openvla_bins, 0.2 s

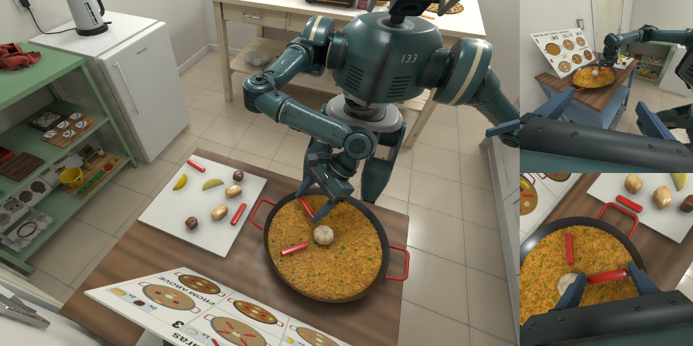R 127 85 707, -47 72 51, -40 -69 60, 74. L 576 -65 617, -94 29 17, -3 -60 80, 110. Base. Camera 664, -1 -65 -76

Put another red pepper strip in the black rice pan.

134 136 139 127 133 132 164 128 128 128 128 128 128 255 128 128 128
